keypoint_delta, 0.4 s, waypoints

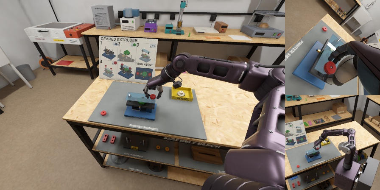R 49 363 396, 1 100 0, -97 1 25, 32, tips 13 17 104, 20 62 105, 5 62 105, -8 34 55, -18 33 49. Base. Head -24 42. Camera 492, 0 67 75, 100 0 0

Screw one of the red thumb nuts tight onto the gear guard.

R500500501498500538497499463t499500500i500500500m500500500r500500501l500500501 B500500500 E501500
